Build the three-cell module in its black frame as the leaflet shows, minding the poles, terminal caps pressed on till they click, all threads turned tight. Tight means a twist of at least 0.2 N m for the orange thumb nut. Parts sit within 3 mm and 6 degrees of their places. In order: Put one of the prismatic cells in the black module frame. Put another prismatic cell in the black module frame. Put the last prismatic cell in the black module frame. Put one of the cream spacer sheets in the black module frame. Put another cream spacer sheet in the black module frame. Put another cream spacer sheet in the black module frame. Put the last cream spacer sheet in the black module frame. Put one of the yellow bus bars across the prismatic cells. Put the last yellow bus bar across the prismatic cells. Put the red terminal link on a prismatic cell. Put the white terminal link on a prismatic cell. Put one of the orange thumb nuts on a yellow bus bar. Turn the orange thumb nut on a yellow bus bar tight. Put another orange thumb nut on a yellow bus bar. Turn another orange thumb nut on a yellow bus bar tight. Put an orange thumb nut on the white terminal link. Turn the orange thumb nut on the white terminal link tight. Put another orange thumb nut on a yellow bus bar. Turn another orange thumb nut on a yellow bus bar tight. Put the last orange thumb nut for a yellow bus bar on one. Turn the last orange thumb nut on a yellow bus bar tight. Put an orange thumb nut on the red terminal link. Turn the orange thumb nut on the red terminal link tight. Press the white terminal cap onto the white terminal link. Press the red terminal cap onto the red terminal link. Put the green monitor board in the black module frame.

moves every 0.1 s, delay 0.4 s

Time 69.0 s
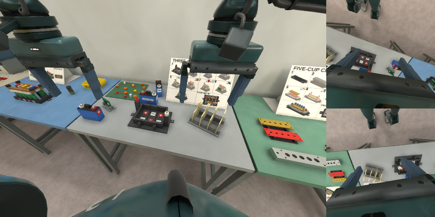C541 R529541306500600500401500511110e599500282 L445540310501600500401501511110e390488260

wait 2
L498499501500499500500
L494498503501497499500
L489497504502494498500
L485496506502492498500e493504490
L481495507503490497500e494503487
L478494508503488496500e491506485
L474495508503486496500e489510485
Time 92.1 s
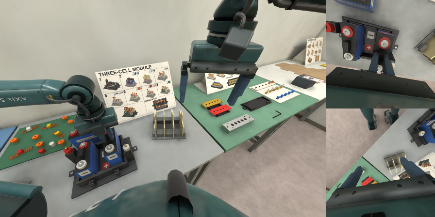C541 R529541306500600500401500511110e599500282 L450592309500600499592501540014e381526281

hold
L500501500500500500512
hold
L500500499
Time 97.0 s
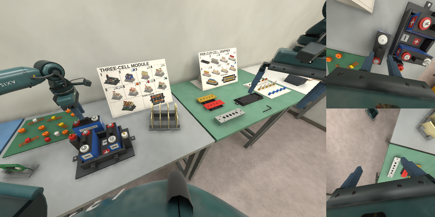C541 R590549319499600500424500565110e627517258 L406591343501600500542500409038e375531274

hold
hold
hold
hold
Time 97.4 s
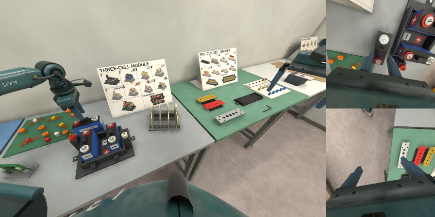C541 R609551323500600499438500578110e629520255 L405591343500600500541500409038e375531274

R500500501
hold
R499500501
hold
hold
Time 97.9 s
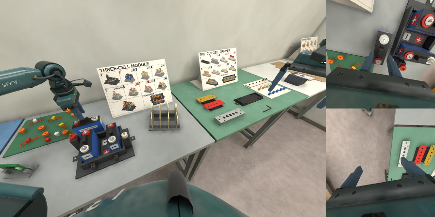C541 R610551324500600500438501579110e629520255 L405591343500600500541500409038e376531274

L500502500
L501510500500501501500
L501519499
L501522499
L500519500
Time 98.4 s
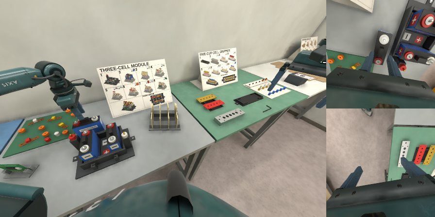C541 R609551324500600500438501579110e629519256 L405591343500600500541500409038e376531274

L500511500
L500504500500500500462
hold
hold
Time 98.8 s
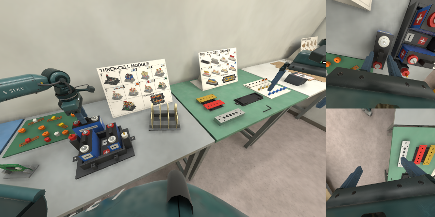C541 R609551324500600500438501579110e629519256 L405599343499600499540500408038e376533275

hold
hold
L500500500
L500497500
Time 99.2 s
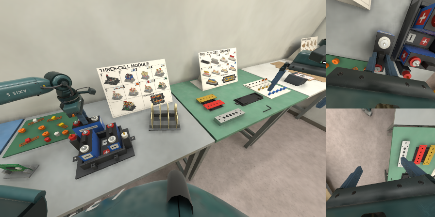C541 R609551324500600500438501579110e629519256 L405601343499600500540500408019e376533275

L501483499500498500500
L503465497500495500500
L507447496501491500500
L510438493501486499500
L514439489501479499500
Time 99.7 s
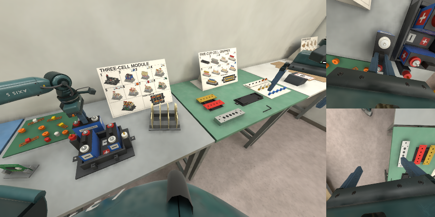C541 R609551324500600500438501579110e629519255 L405601343499600499540500408014e376533275

L517445486501472499500
R501500499 L522464481500465500500e500489496
L527480477500458500500e499492495
L528492475500454500500e498498495
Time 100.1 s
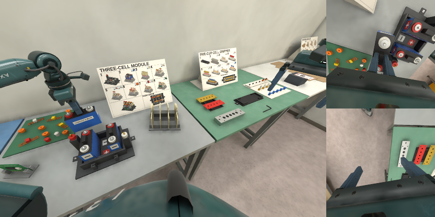C541 R609551324500600499438501579110e629519255 L408580341500600499555499416014e375530273

L528496475500454500500e498499496
L529498475500453499500e500497498
L528500476499455499500e500497499
L523508480499462500500e500500501
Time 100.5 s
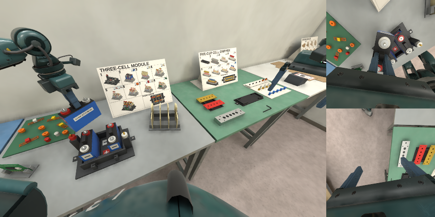C541 R609551324500600499438501579110e629519255 L418568332500600500590500456014e375526271

L517517485500472500500e500502501
L509524492500484500500e499505500
L503526497e499507500
L501527500e499506500
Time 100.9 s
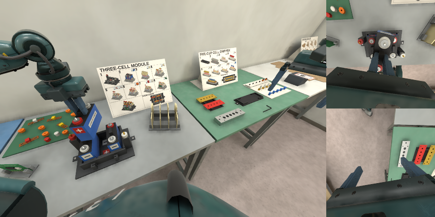C541 R609551324500600499438501579110e629519256 L429569322500600500598500521014e375526270

L500524500e499506500
L500513499e500502500
L500502499
L501496500
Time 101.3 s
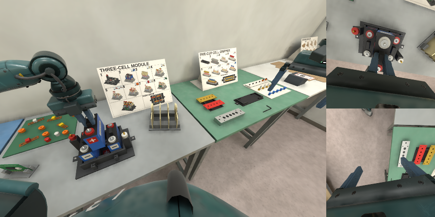C541 R609551324500600499438501579110e629519255 L432580319500600500592500540014e374528270

hold
L501498500
L501504499
L502511499
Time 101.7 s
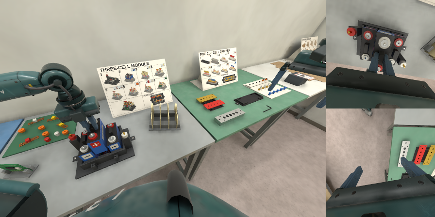C541 R609551324500600500438501579110e629519255 L432586319500600500592500539014e374529270

L501516499499500500500
L500519499
L500521500
L501518500
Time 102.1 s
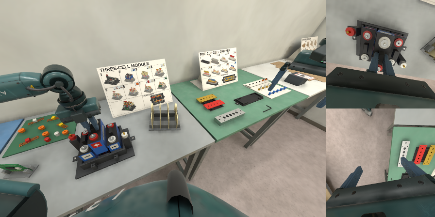C541 R609551324500600500438501579110e629519255 L433588319500600500592500539014e374529271

L500509499
L500501499
hold
hold
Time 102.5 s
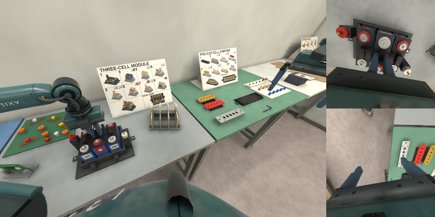C541 R609551324500600500438501579110e629519255 L433597319500600499592500539014e375531272

L500501500500500500512
hold
hold
hold
L501493501
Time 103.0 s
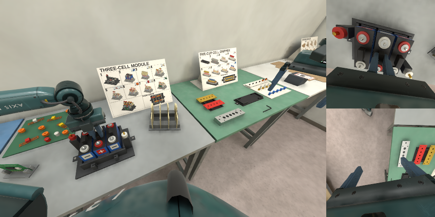C541 R609551324500600500438501579110e629519256 L433599319500600499592500539014e375532272

L504478502
L514473511500503500496
L530479524500506500500
L541488534500509500500e533478547
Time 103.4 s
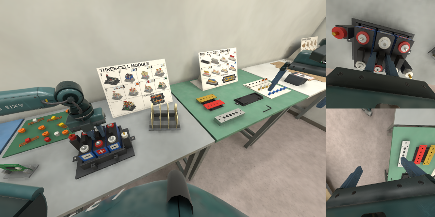C541 R609551324500600500438501579110e629519256 L433599319500600499592500539026e375532272

L546492538500510500500
L546494537501510500500
L547495537501510499500
L546495538500510499500
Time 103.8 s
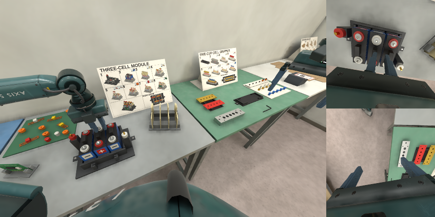C541 R609551324500600500438501579110e629519256 L439590324500600499593500536022e379528279

L546495539500509500500
L546495538501509500500
L546495538501510499500
L540500533501509499500
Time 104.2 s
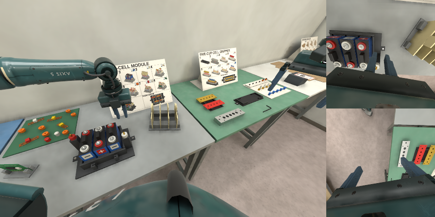C541 R609551324501600500438501579110e629519256 L458587339500600500598500522022e396522298

L530508526501507500500
L517511516501504500500
L507507507
hold
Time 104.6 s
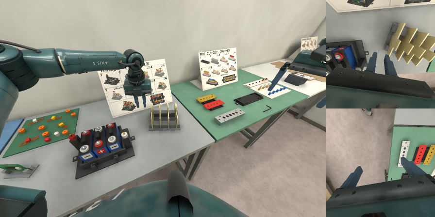C541 R609551324501600500438501579110e629519256 L478585355500600499600500508022e417522311

hold
hold
hold
hold
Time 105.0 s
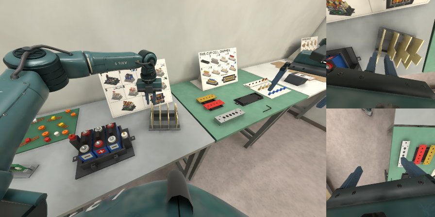C541 R609551324500600500438501579110e629519256 L487588362500600500600500501022e429525315

L499499501
hold
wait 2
L499510500499501500500
L498519500
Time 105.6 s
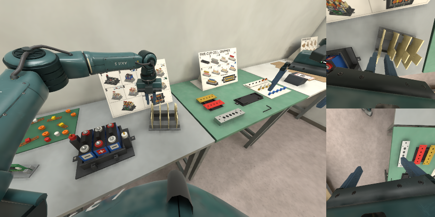C541 R609551324500600500438501579110e629519256 L487588363500600500600500501022e428525315

L499522500500501501500
L499518500
L500510500
L500504500500500500478
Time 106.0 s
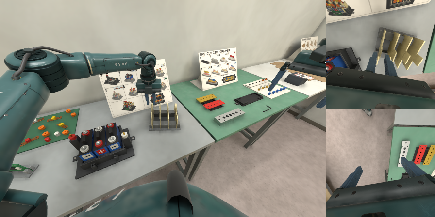C541 R609551324500600500438501579110e629519256 L486590363500600500600500500022e428525315

hold
hold
hold
hold
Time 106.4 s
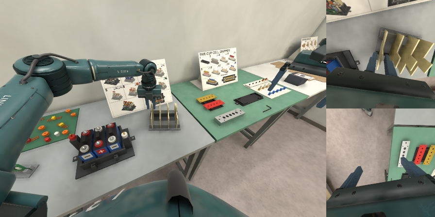C541 R609551324500600500438501579110e629519256 L486596363499600500600501500022e429529316

hold
L499497500
L499484500
L497469499e499482497
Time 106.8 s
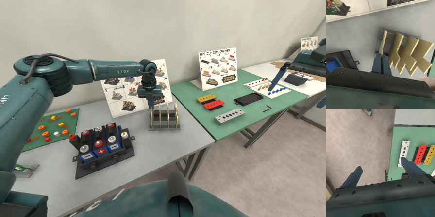C541 R609551324500600500438501579110e629519256 L486596363500600500600500500003e429529316

L489460493500498500500e488476493
L479459485500497501500
L470462478500495500500
L463466473500494500500
L459470470499493500500
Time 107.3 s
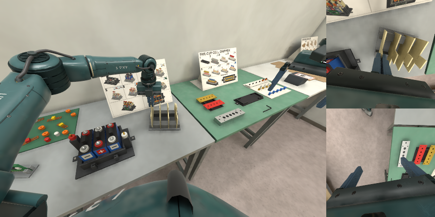C541 R609551324500600500438501579110e629519255 L486590363500600500600500500003e428526315

L457471469499493500500
L456478468499493500500
L454485466500493500500
L453494465500492500500
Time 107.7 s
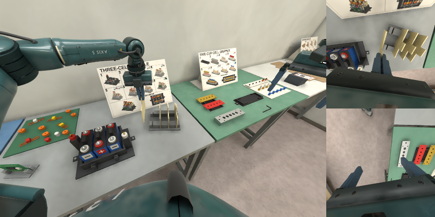C541 R609551324500600500438501579110e629520256 L475575354500600501600500507003e415517308

L451498465499492500500
L451500464499492500500
L452500465499492500500
L451500464500491501500
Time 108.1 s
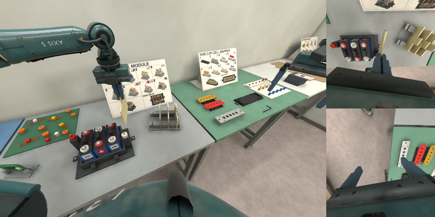C541 R609551324500600500438501579110e629520256 L456565341500600501599500517003e396515295

L452501465500492501500
L457505468499493500500
L463509473499494500500
L476516483499496501500
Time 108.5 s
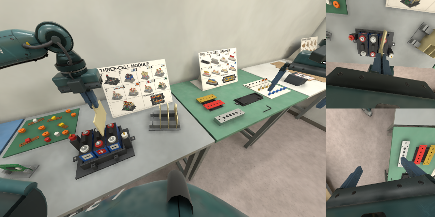C541 R609551324500600500438501579110e629520256 L436565326501600500596499528003e379522277

L490521493
L498516498500499500500
L499506500
L500500500500500500500
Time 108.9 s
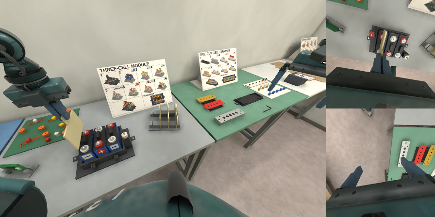C541 R609551324500600500438501579110e629520256 L418567313501600500593499538003e370533259

hold
hold
L500507500
L501514500499500500500
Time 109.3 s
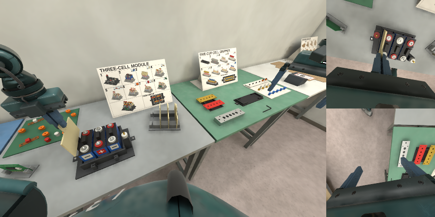C541 R609551324500600500438501579110e629519256 L415572311500600500592500540003e369537254

L501520500
L500521500
L500521500
L500521500
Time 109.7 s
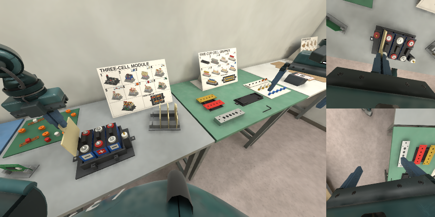C541 R609551324500600500438501579110e629520256 L415573312500600500592500540003e369537255

L500522500
L500522499
L500522499
L499520500
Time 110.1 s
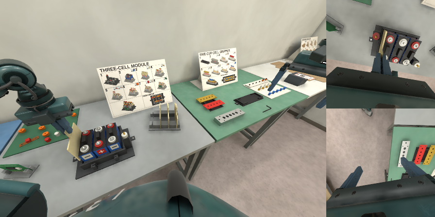C541 R609551324500600500438501579110e629520256 L415582312500600499592501540003e369538254

L500512500
L500504500
hold
hold
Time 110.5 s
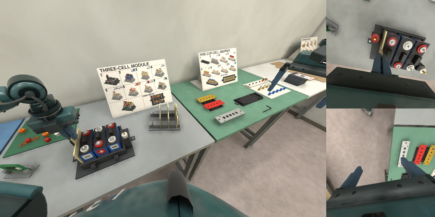C541 R609551324500600500438501579110e629520256 L415592311500600499592500539003e368539253

L500501500500500501511
hold
L500501500500500500500
hold
L501491501
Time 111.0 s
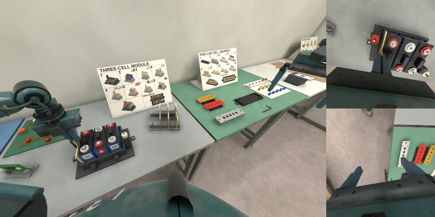C541 R609551324500600500438501579110e629520256 L415594311500600499592500539003e368539253

L505477503
L517473511500502500508
L534483522500505500500
L547493530500507500500
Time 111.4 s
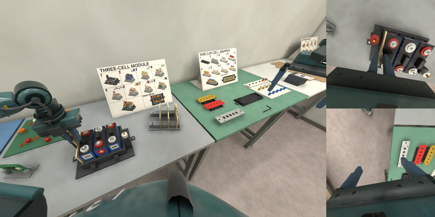C541 R609551324500600500438501579110e629520256 L415595311500600499592501539014e368539253

L552498532500507500500
L553498533500507499500e531478556
L551499532500507499500
L551498532501507499500
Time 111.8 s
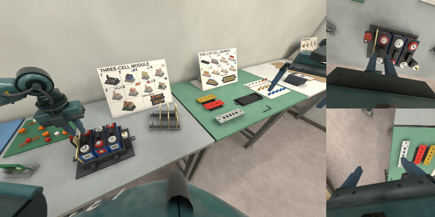C541 R609551324500600500438501579110e629520256 L423586316499600499593501536022e371535262

L553499533501508499500
L552499533501507499500
L552499533500507499500
L551499533500507499500
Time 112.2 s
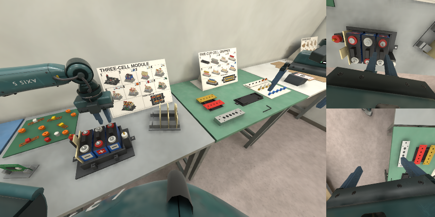C541 R609551324501600500438501579110e629519256 L444585329499600499596501527022e383526286

L552499533501507500500
L551499533501507500500
L551499533501508500500
L545504529501507499500
